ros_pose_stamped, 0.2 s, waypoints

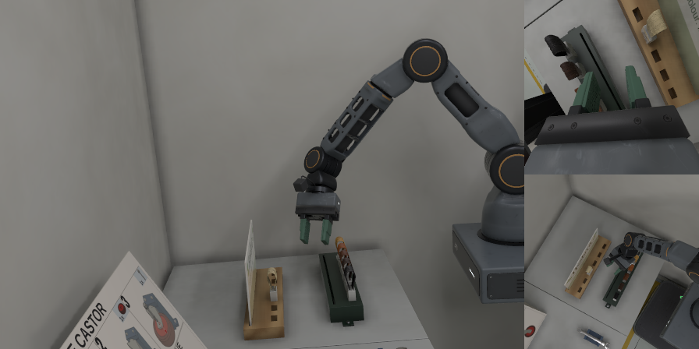R 520 55 147, 15 57 -81, 97 -24 1, 39. Camera 451 1373 602, 13 -97 -22, -99 -11 -10
pose: {position: {x: 0.5200, y: 0.0552, z: 0.1467}, orientation: {x: -0.747, y: -0.587, z: -0.249, w: 0.186}}
gripper: {position: 0.0390}

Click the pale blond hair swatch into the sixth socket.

pose: {position: {x: 0.5257, y: 0.0637, z: 0.1455}, orientation: {x: -0.796, y: -0.519, z: -0.264, w: 0.164}}
